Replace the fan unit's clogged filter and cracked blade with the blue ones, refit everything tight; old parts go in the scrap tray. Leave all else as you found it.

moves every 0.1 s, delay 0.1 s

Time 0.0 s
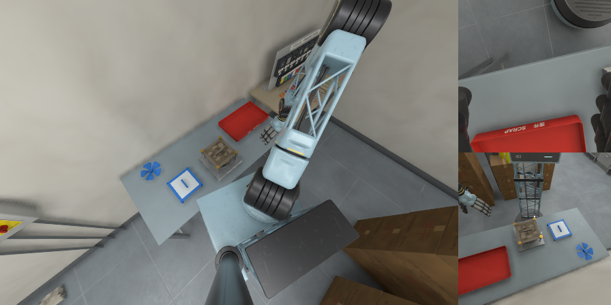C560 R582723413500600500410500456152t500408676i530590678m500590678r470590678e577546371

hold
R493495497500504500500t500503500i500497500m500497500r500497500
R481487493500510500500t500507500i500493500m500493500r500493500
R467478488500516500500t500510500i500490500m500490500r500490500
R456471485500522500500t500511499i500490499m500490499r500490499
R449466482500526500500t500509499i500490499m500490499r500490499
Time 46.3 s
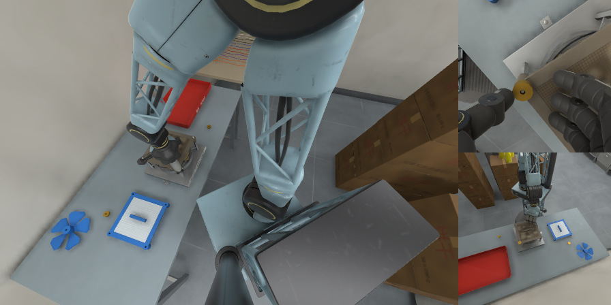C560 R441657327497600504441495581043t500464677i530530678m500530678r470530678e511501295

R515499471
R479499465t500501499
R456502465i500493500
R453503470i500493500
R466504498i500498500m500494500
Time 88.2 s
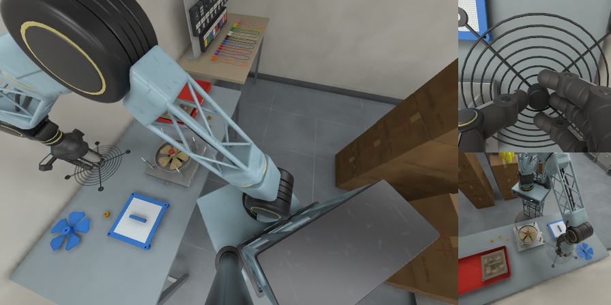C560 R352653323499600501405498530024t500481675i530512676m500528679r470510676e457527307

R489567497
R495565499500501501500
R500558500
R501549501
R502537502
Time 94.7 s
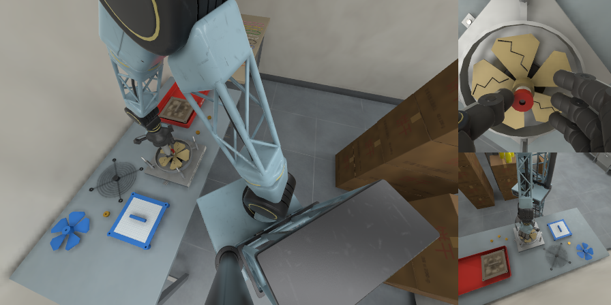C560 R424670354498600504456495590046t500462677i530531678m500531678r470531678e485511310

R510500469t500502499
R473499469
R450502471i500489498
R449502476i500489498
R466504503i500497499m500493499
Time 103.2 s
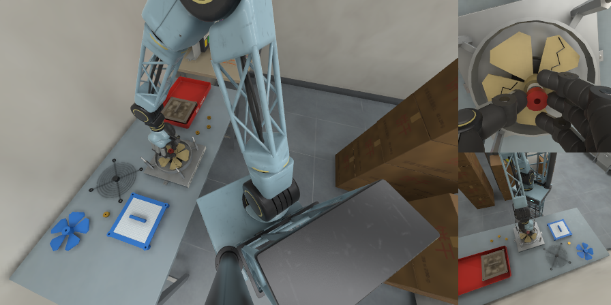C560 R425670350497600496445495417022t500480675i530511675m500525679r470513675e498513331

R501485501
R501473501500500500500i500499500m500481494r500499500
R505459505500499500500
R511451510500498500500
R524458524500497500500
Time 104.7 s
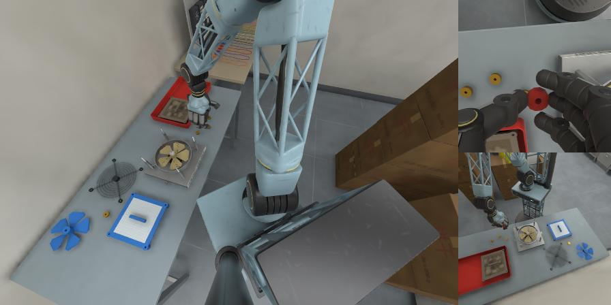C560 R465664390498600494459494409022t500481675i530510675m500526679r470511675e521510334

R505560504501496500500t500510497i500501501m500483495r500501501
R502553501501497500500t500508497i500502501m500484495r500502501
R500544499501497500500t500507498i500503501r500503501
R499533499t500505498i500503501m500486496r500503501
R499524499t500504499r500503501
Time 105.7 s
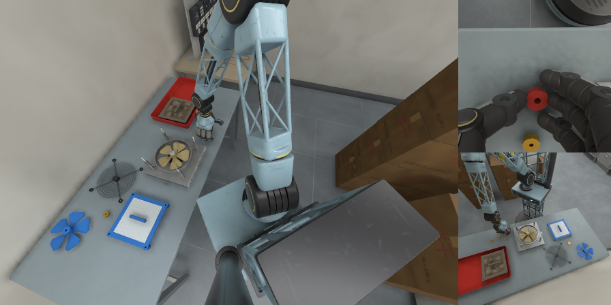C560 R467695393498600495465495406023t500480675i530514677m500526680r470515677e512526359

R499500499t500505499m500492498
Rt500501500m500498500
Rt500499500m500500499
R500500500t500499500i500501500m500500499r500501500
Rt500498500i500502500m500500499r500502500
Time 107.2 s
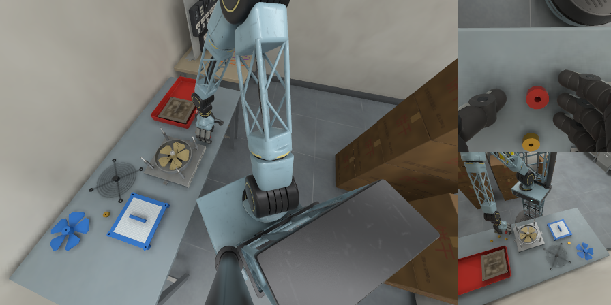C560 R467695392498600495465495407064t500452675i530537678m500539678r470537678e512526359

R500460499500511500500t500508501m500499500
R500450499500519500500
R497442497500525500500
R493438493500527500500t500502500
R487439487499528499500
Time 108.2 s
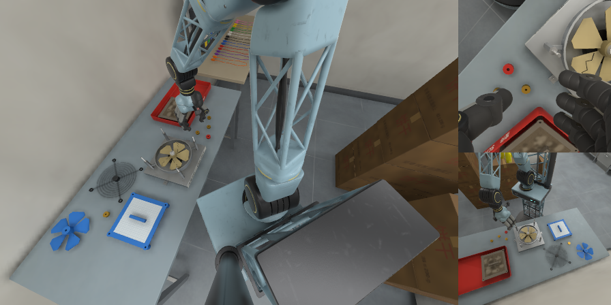C560 R453648378495600498408495461055t500460676i530537678m500538678r470537678e517504318

R457500456499527500500
R458505457500527500500
R459511459500526500500
R462520462500526501500
R470530470499524501500
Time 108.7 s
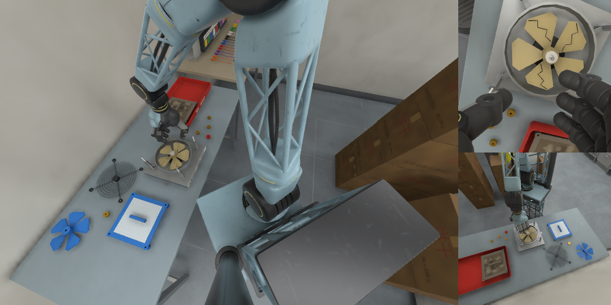C560 R432650357496600501400496506055t500460676i530537678m500538678r470537678e510504311

R482536482499519501500
R493536492500512501500
R499530498500506501500
R500521499
hold
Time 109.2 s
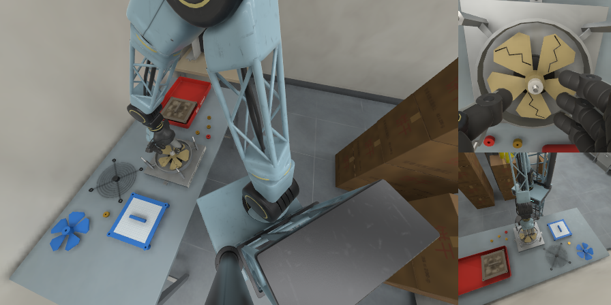C560 R425666350495600502405495530055t500460676i530537678m500538678r470537678e497508317

R501503500
hold
hold
R500506501t500502500i500499500m500499500r500499500
R500512501t500505500i500496500m500495500r500496500
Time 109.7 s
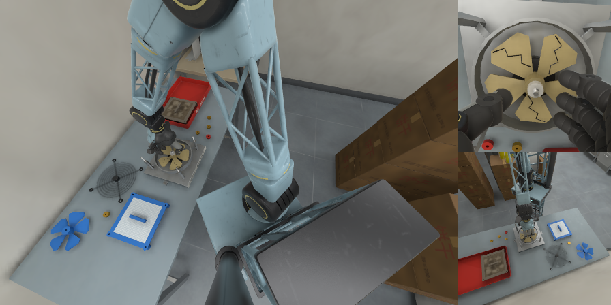C560 R425668350495600502405495530055t500460676i530537678m500538678r470537678e496509319

R500515501t500508500i500492500m500492500r500492500
R500513500t500511500i500489500m500489500r500490500
R501510499t500512500i500488500m500489500r500489500
R501507500t500512500i500488500m500488500r500489500
Rt500511500i500490500m500489500r500489500
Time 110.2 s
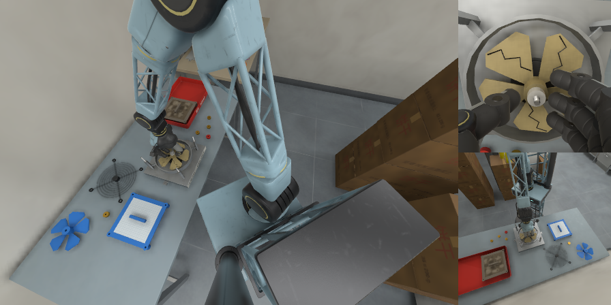C560 R425674350495600502405495530031t500472676i530525678m500526678r470526678e492512322

Rt500504499i500499500m500498500r500499500
Rt500505497i500500499m500497498r500500499
Rt500509495i500498498m500494497r500499498
R500501500t500510495i500496498m500493497r500497498
Rt500510497i500494499m500490497r500495499
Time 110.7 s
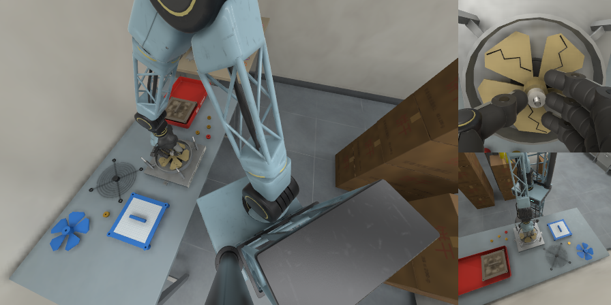C560 R425675350495600502405495530020t500480674i530519677m500523678r470520676e491512322

Rt500508498i500496499m500489497
hold
Rt500508498i500498500m500488497r500498500
R500492500m500487497
R500479500
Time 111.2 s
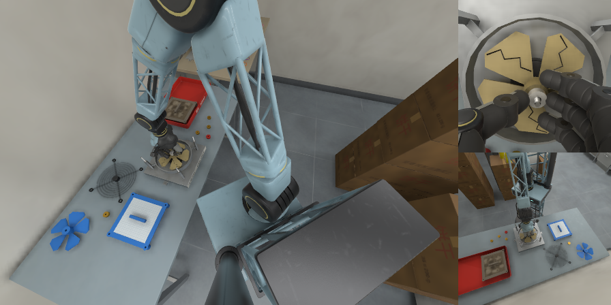C560 R425675350495600502405495530019t500482674i530514676m500524678r470516676e491512322

R501462501500498500500
R502450503500493500500t500509497i500498500m500486496r500498500
R506448514500486500500
R514456530500479500500
R521469544499475499500t500509497m500484495
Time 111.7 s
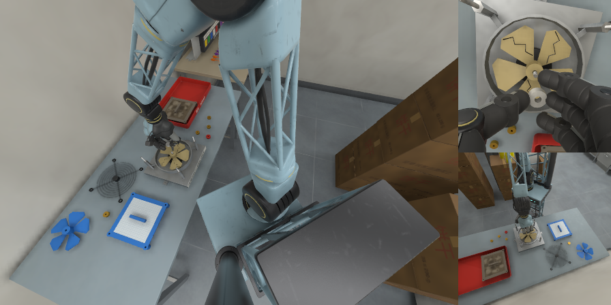C560 R427654354494600502402494517018t500482674i530512676m500524679r470514676e503506314

R526482554499473499500
R528493557500472500500
R529502560500472500500
R528510559500471500500
R526525554500471499500
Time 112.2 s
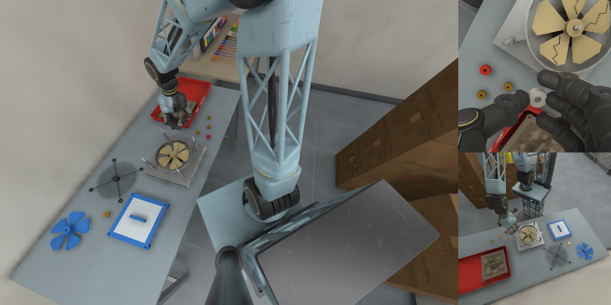C560 R440648381495600498405494470018t500482675i530512676m500524679r470513676e512506321

R522540545501471500500
R516554533501471500500
R511560522501472500500
R506561512501473500500
R502556505501476500500
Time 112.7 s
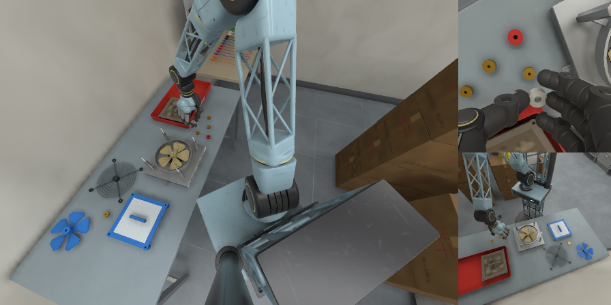C560 R449671399497600495431494428018t500482675i530512676m500524679r470513676e512518346

R500548501501480500500
R500539500501484500500
R500528499
R500519499501497501500
R499509499
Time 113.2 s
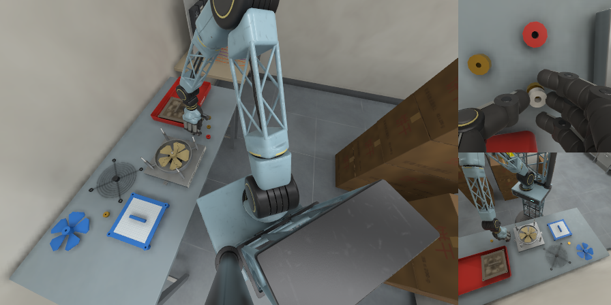C560 R449692400498600495453495412018t500482675i530512676m500524679r470513676e507530362

hold
R500500500
hold
Ri500499500m500483495r500499500
Rt500508498m500485495
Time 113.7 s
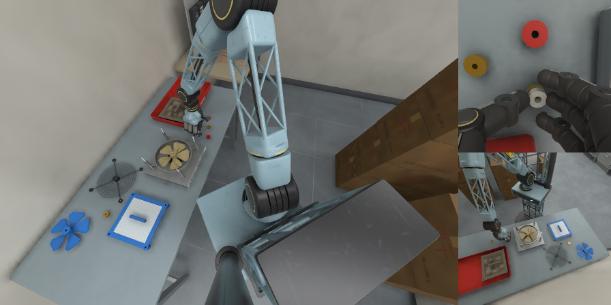C560 R449693400497600495454495411018t500482675i530512676m500524679r470513676e507531364

Rt500504499m500493498
R500500500t500500499i500501500m500501500r500501500
Rt500500499
Rt500499500i500502500m500501500r500502500
Rt500499500i500502500r500502500
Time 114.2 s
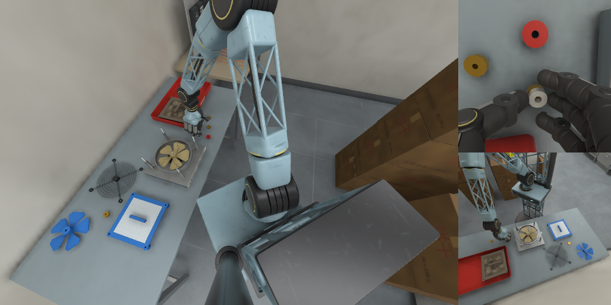C560 R449693400497600495454495411021t500481675i530512676m500526679r470513676e507531364

Rt500498500i500503500m500501500r500503500
Rt500493500i500508500m500505499r500507500
Rt500488500i500514501m500508499r500512501
Rt500487501i500517502m500509499r500515502
Rt500487501i500516502m500510500r500515502
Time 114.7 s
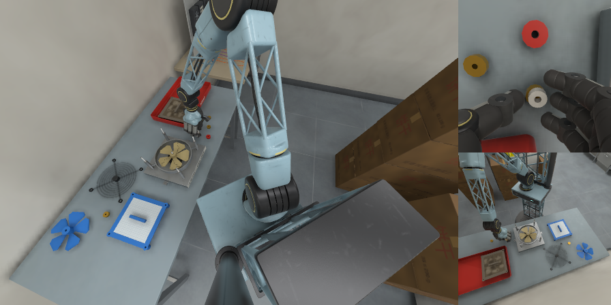C560 R449693400497600496454495411035t500473675i530522676m500531678r470522676e507531364

Rt500487501i500515501m500510500r500514501
Rt500488501i500513501m500510500r500513501
Rt500491500i500509500m500506500
Rm500502500
Rr500502500
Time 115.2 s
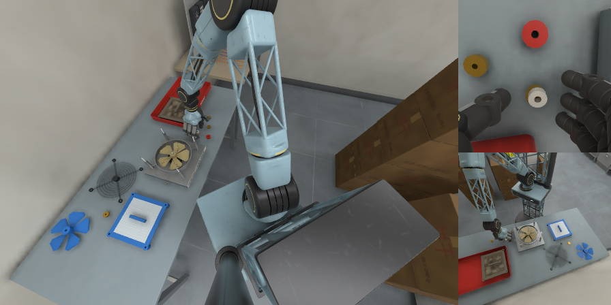C560 R449693400497600496454495411063t500457676i530541678m500543678r470541678e507531364

R500493500500502500500m500499500
R500478500500505500500
R500461499500510500500
R500447497500518500500
R498439494500525499500
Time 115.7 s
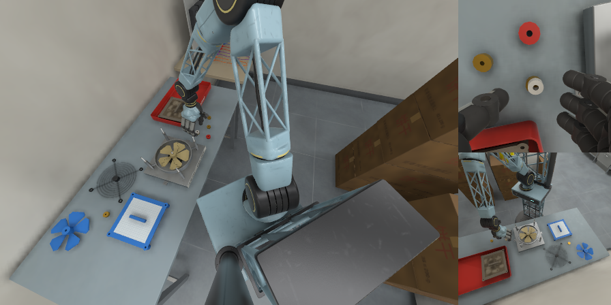C560 R449682400497600496445495416064t500455676i530543678m500543678r470542678e509526359

R494434488500529499500
R489436478500530499500
R484443466499530500500
R478457454499530500500
R472474444499530499500
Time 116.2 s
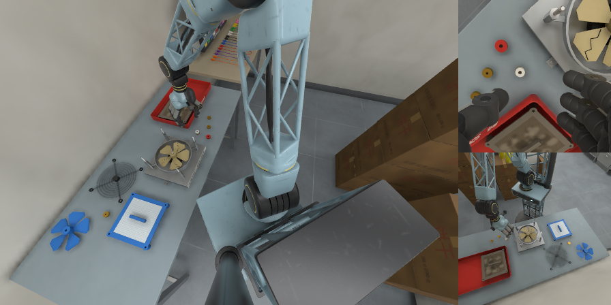C560 R444652389495600498411495454064t500455676i530543678m500543678r470542678e513510333

R470490439499530499500
R471500440499529499500
R473509443500528500500
R474521449500527500500
R479533456499525500500
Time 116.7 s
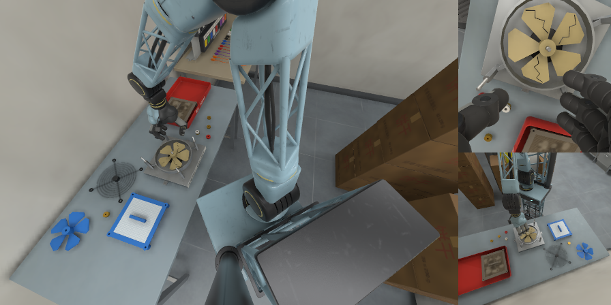C560 R430650360496600501400496504064t500455676i530543678m500543678r470542678e508505315

R487541473499521500500
R494542487499515500500
R498536497
R500528499
R501515500500500501500
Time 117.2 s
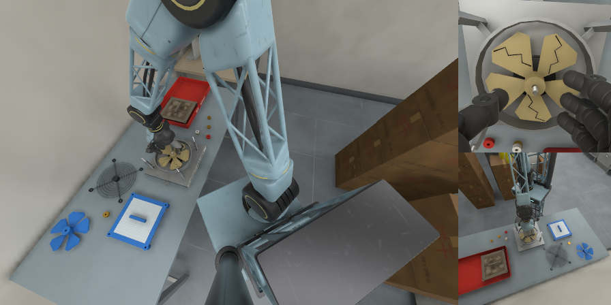C560 R425669350497600501405497530064t500455676i530543678m500543678r470542678e495510319

hold
hold
hold
R500500500r500499500
R501505500t500504500i500496500m500496500r500496500
R502511500t500507500i500493500m500492500r500492500
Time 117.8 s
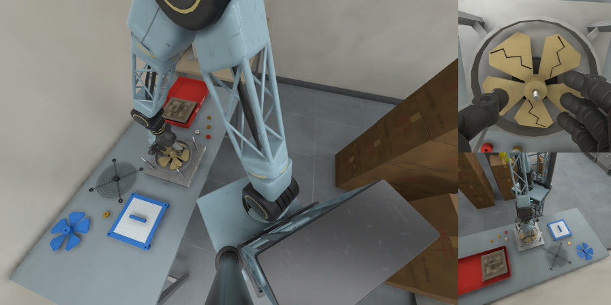C560 R425671350497600501405496530064t500455676i530543678m500543678r470542678e493511321

R501514500t500510500i500490500m500489500r500490500
R500513500t500512500i500489500m500488500r500489500
R500510500t500512500i500488500m500488500r500488500
R501507500t500512500i500488500m500489500r500488500
Rt500505500i500497500m500499500r500499500
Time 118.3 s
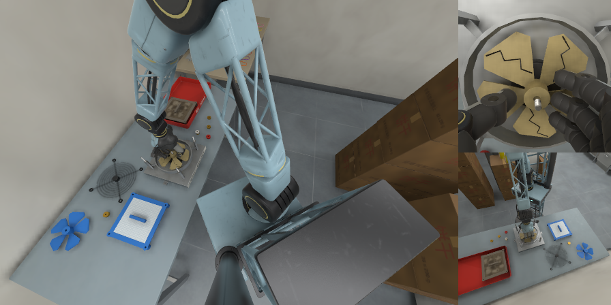C560 R425677350497600501405497530039t500467676i530530678m500529678r470529678e489513324

Rt500501499i500502500m500499499r500501499
Rt500503498i500502499m500496498r500501499
Rt500508496i500498498m500493497r500496498
Rt500508497m500493498
Rt500510497i500494499m500490498r500494499
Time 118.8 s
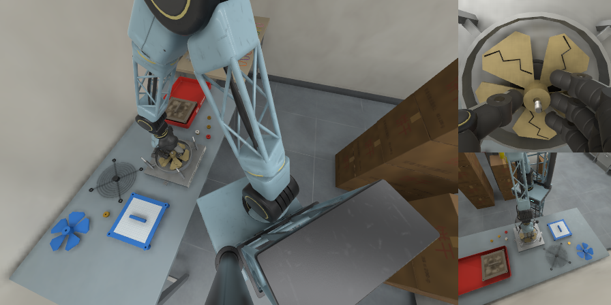C560 R425678350496600501405496530031t500474674i530526677m500528678r470525677e489514324

Rt500508498
Rm500489498
Rt500507498i500498500m500487497r500497500
R500500500i500498500m500486497
Rt500508498
R500492500m500486497
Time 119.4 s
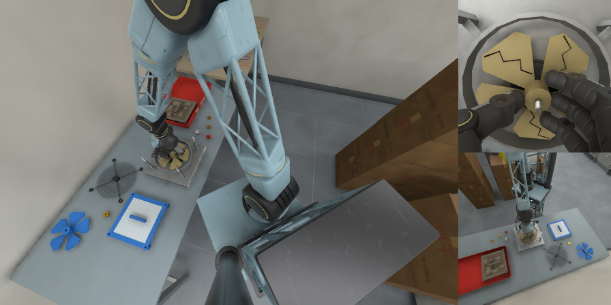C560 R425678350496600501405496530029t500477674i530520676m500529679r470518676e489514324

R500479500t500509498i500499500r500499500
R500462500i500499500m500485496
R500448500
R500440506500501500500t500509497i500498500m500484496r500498500
R501438516500504499500
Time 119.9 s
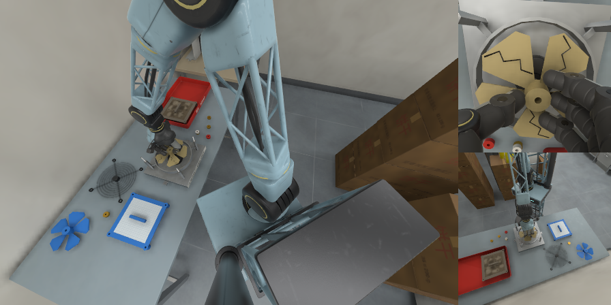C560 R425664350496600501405496530029t500477675i530518676m500529679r470517676e498508317

R502448532500506499500
R502464550499507500500
R502481563499508500500
R503492569500508500500
R503498569500507499500
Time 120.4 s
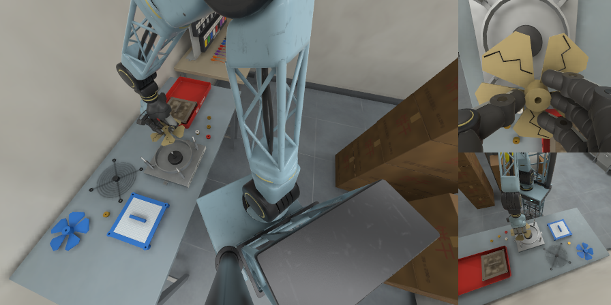C560 R426642368496600501408496539028t500477675i530517676m500529679r470515676e506505315

R504499569500507500500
R503500570501507500500
R503500569501508500500
R503500568501508500500
R503501568501507500500
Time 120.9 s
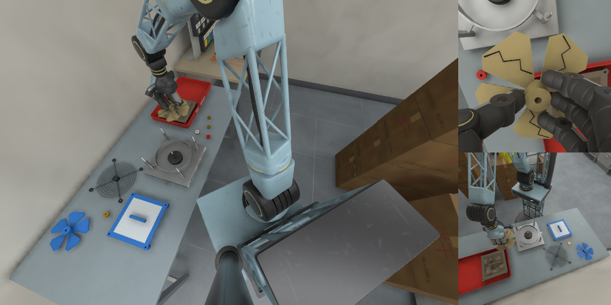C560 R427641403497600501414497551028t500477675i530517676m500529679r470515676e500513333

R504501569501507500500
R503500568501507500500
R503500569501508500500
R503500569501508501500
R502500568501507501500
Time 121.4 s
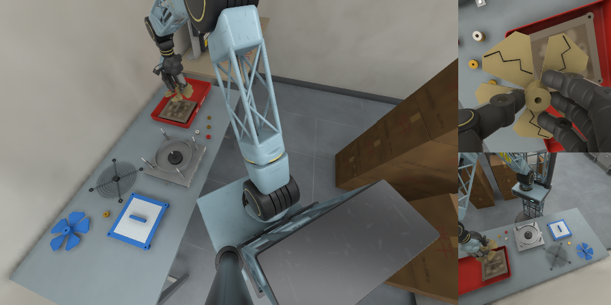C560 R429641438498600501421498562028t500477675i530517676m500529679r470515676e495526353

R503500568501507500500
R503503566501507500500
R503509562501507500500
R503518557502506500500t500510497m500483495r500499500
R502532549502507500500
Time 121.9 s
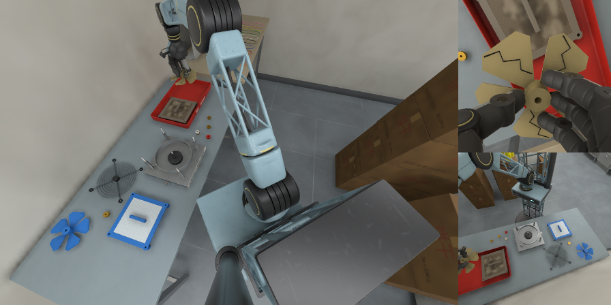C560 R430642472498600501430498571028t500477675i530517676m500529679r470515676e489548374

R501546541501507501500
R501558530501507501500
R501563520501507500500
R500563509501506500500
R499559504501505500500
